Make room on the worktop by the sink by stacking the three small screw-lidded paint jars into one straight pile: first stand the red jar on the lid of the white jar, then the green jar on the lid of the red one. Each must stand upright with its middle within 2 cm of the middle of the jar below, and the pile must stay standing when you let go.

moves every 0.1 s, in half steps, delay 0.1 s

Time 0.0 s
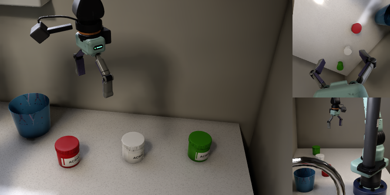C533 R475576379500600500439500579092e417501355

hold
R490514507
R476538518
R457568531
R443590539
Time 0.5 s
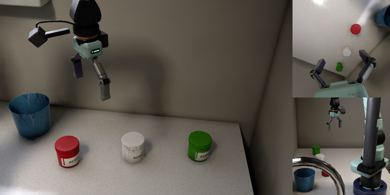C533 R473580380500600500439500579092e416501355

R435604545
R433612546
R436616546
R440618542
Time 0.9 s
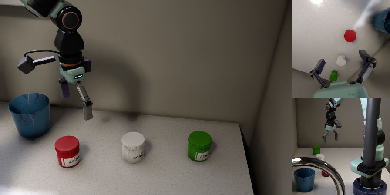C533 R461601389500600500439500579092e421503362

R450610535
R464598524
R477572514
R489544506
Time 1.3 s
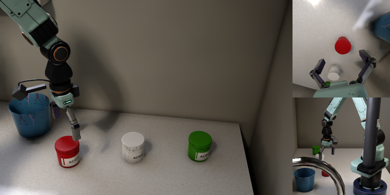C533 R454617394500600500439500579092e427508369

R496520501
hold
hold
hold
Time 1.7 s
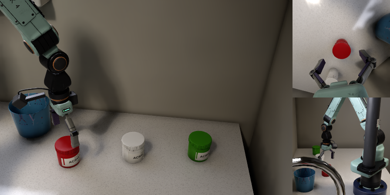C533 R453621394500600500439500579092e430510372

R499534501
R497564503
R496574501
R497560500
R500536500
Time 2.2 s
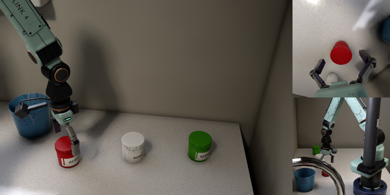C533 R453630395500600500439500579092e437517378

R500516500
hold
R500500500500500500460
R500500500500500500460
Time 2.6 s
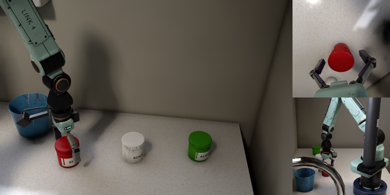C533 R453633395500600500439500579092e438519379

R500500500500500500460
R500500500500500500460
R500500500500500500468
hold
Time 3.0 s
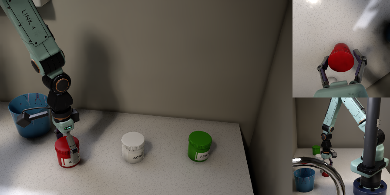C533 R453633395500600500439500579059e438519379

hold
hold
R504476501
R513448502
R532422505
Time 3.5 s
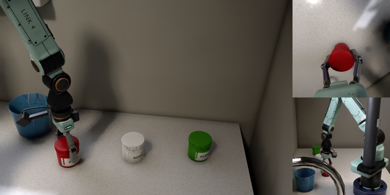C533 R453631395500600500439500579056e436516377

R554410506
R576416509
R592428511
R605446512
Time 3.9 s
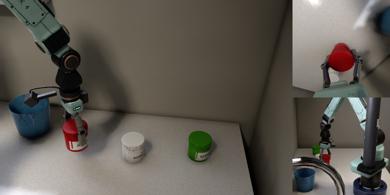C533 R463617396500600500439500579056e432511371

R612460514
R617476514
R614490514
R595508511
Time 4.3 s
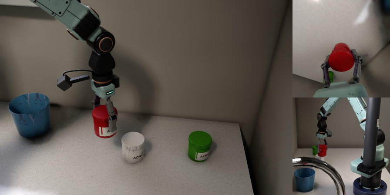C533 R479611398500600500439500579056e437514372

R566520508
R538520505
hold
hold
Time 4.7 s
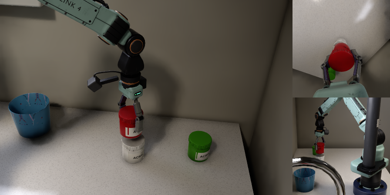C533 R493613399500600500439500579056e445522374

hold
hold
R499514499
R499526499
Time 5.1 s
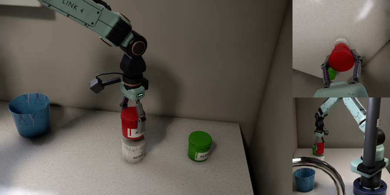C533 R493613400500600500439500579056e446522374

R499530499
R500522500
hold
hold
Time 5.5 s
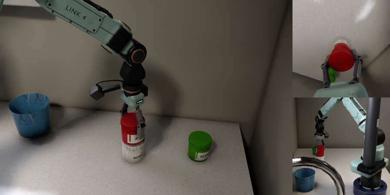C533 R493618399500600500439500579056e447524375

hold
R500500500
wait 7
R500500500500500500536
hold
hold
hold
